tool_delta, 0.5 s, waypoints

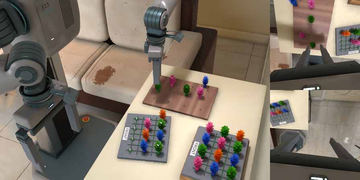R -234 595 475, 0 100 0, -49 0 -87, 128. L 37 766 935, 0 100 -1, -16 -1 -99, 42. Base. Camera 867, -5 66 75, 100 7 0

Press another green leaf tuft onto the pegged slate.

R501501501500500500500 L501488511501500500500 B500500500
